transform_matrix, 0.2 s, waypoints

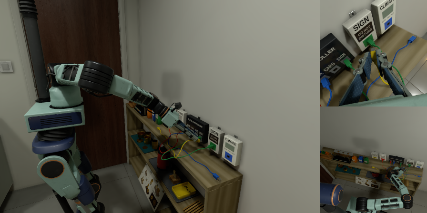R 591 -270 114, 65 -44 -62, -55 -84 1, 14. Base. Camera 113 -924 501, 39 88 -28, 91 -41 0
matrix: 0.523 -0.549 0.652 0.591 -0.335 -0.836 -0.435 -0.270 0.784 0.009 -0.621 0.114; gripper: 0.014
base: 0.000 0.000 0.000

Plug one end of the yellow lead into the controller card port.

matrix: 0.569 -0.412 0.712 0.595 -0.249 -0.911 -0.328 -0.239 0.784 0.009 -0.621 0.114; gripper: 0.000
